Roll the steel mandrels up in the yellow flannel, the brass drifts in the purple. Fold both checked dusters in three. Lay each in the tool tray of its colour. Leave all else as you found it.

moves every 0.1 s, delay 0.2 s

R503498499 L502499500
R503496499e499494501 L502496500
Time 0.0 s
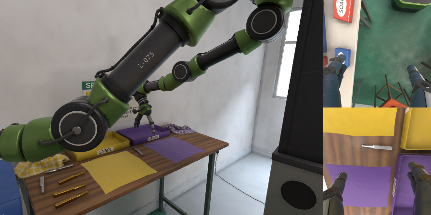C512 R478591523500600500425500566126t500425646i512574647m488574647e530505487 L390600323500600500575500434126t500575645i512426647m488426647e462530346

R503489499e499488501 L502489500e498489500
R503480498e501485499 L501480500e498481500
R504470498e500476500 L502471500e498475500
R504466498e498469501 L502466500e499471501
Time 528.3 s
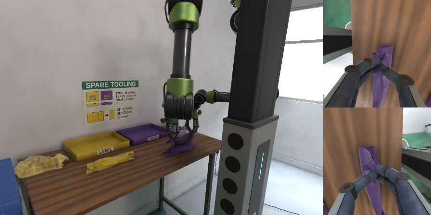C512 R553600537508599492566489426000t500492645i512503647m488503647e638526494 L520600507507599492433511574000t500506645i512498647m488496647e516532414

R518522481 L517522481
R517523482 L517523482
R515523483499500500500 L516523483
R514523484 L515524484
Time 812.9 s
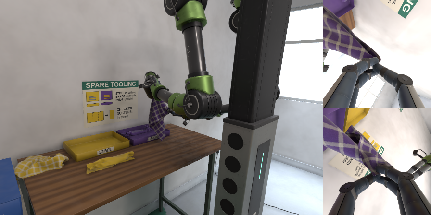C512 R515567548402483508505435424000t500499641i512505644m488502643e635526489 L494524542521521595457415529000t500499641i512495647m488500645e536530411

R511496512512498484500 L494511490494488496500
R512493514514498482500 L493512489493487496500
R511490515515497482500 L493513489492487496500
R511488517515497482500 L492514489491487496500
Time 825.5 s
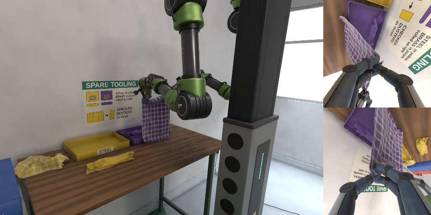C512 R513544575425566504508515401000t500499641i512505644m488502643e615533497 L475546541490567573433441545000t500499641i512495647m488500645e529532415

hold
hold
hold
hold
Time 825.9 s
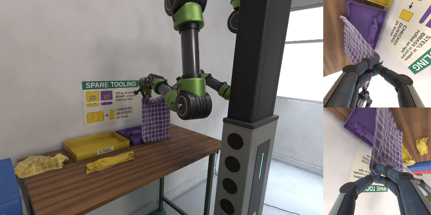C512 R513544575425566504508515401000t500499641i512505644m488502643e615533497 L475546541490567573433441545000t500499641i512495647m488500645e529532415

hold
hold
hold
hold
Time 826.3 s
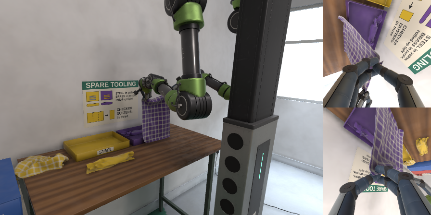C512 R513544575425566504508515401000t500499641i512505644m488502643e615533497 L475546541490567573433441545000t500499641i512495647m488500645e529532415

hold
hold
hold
hold
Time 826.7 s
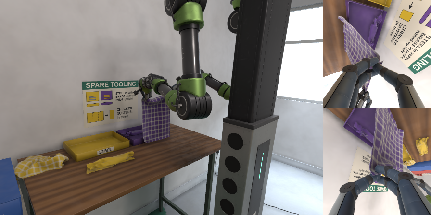C512 R513544575425566504508515401000t500499641i512505644m488502643e615533497 L475546541490567573433441545000t500499641i512495647m488500645e529532415

hold
hold
hold
hold
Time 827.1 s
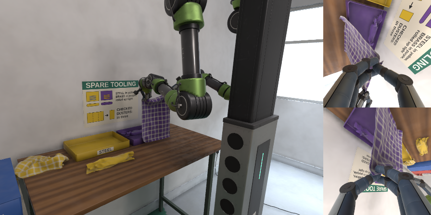C512 R513544575425566504508515401000t500499641i512505644m488502643e615533497 L475546541490567573433441545000t500499641i512495647m488500645e529532415

R503501496499500499500 L504501496499500499500
R506503493498500498500 L507502493498500498500
R511505488497500497500 L512504488496500497500
R515507484497500496500 L515505484496500497500
R517507481496500496500 L518505481496500497500
R518506480496500496500 L519506480496500496500
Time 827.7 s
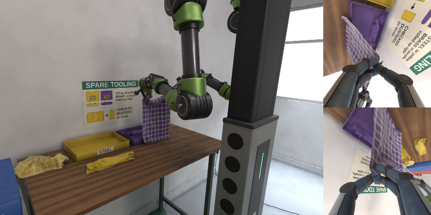C512 R515546573426567503508513401000t500499641i512504644m488502643e617533495 L477547539491570571432443547000t500499641i512495647m488500645e530532413

R519506479496500497500 L519505479496500497500
R519505480497500497500 L519506480497500497500
R519507480497500497500 L519507480497501497500
R518507480497500497500 L519507481497501497500
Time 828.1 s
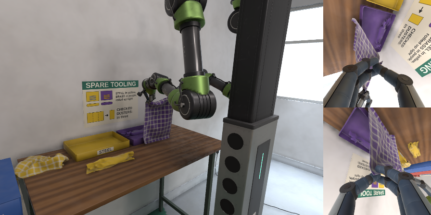C512 R520548567429570500508508401000t500499641i512504644m488502643e622531491 L483549533494573568430448549000t500499641i512495647m488500645e532529406

R518509480497500497500 L518508480497500497500
R518509481497500497500 L518509481497500497500
R518510481496500497500 L517510481497500497500
R517511482496500497500 L517512481496500496500
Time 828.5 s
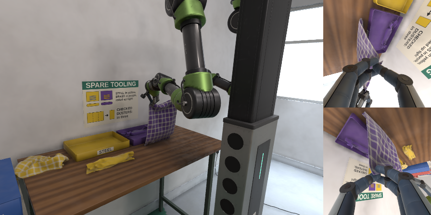C512 R526550561431572498508505400000t500499641i512504644m488502643e628528486 L489552526496575566429452551000t500499641i512495647m488500645e532526399

R517513482496500496500 L517513482496500496500
R516514483496500496500 L516514483496500496500
R516515483496500496500 L516515484496500497500
R515516484496500497500t500515491 L515516484496500497500
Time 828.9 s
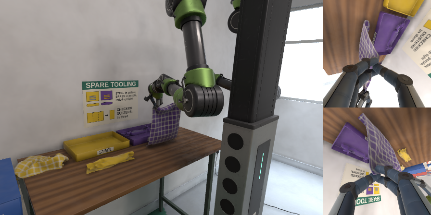C512 R532555554434575494508500400000t500499641i512504644m488502643e633525482 L495556520499578562427457553000t500499641i512495647m488500645e532523393

R515517484497500497500 L515517484497500497500
R514518485497500497500 L514518485497500497500
R512517486 L513517487497500497500
R511516488498500498500 L511516489
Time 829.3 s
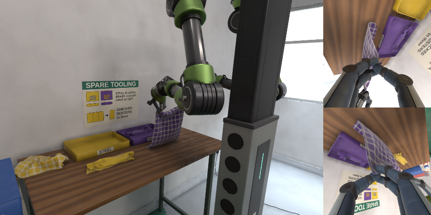C512 R536559549436577492508496400000t500499641i512504644m488502643e637522479 L499561515502580560425461554000t500499641i512495647m488500645e530521388

R508513491498500498500 L508512492
R506510494 L506509494499501499500
L504505496
L502503498
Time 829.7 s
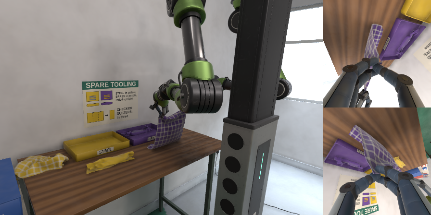C512 R539565545438578490508493401000t500499641i512504644m488502643e640520477 L502566511503582558425464555000t500499641i512495647m488500645e528519385

hold
hold
hold
hold
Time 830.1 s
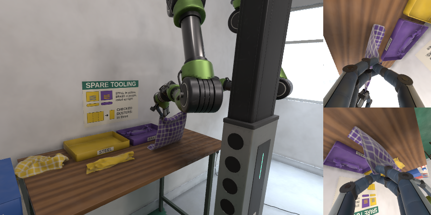C512 R540565545438578490508493401000t500499641i512504644m488502643e640520477 L503567511504582557425465556000t500499641i512495647m488500645e528519385

hold
hold
L499500501
hold
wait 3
